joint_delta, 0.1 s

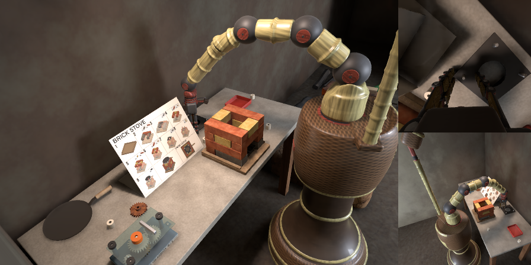R joints 14 54 27 58 0 41 -31, 726 -177 32, 0 0 -100, 27 -96 0, 55. Torso joints 256. Base. Camera 356 1072 949, 21 -78 -59, -98 -20 -9

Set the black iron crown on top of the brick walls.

R500496499502500502499486 B500500500
